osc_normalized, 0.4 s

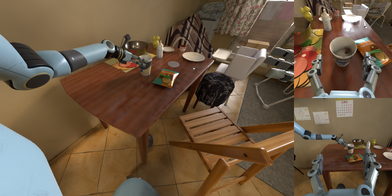R 551 -26 293, 0 100 1, 100 0 0, 104. L 610 516 117, 86 -15 -49, -17 -99 0, 104. Camera 135 53 424, 54 46 -71, 65 -76 0

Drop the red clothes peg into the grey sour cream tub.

[0.000, -0.001, 0.000, 0.000, 0.000, 0.000, -1.00, -0.242, 0.043, 0.309, 0.008, 0.005, 0.009, -1.00]
